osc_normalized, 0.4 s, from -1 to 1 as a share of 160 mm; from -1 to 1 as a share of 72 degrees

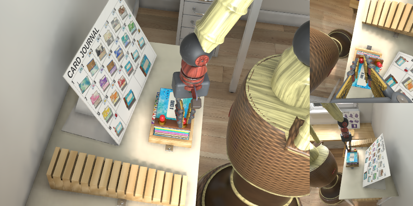R 301 221 912, 1 -1 -100, 83 56 0, 14. Camera 99 953 1876, 24 -59 -77, -90 -43 5

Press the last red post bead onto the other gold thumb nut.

[-0.002, 0.000, -0.012, 0.000, 0.000, 0.000, 0.64]
